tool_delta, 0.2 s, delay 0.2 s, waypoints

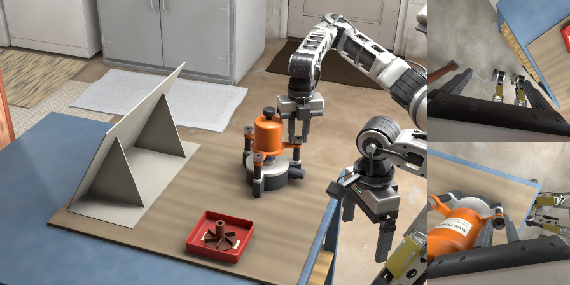R 211 824 1360, 0 100 0, 99 0 12, 25. L 267 730 856, 0 100 0, -31 0 95, 110. Base. Camera 963, -1 52 85, 100 1 0

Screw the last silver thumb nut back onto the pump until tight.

R501500500500500500516 L499499500 B500500500
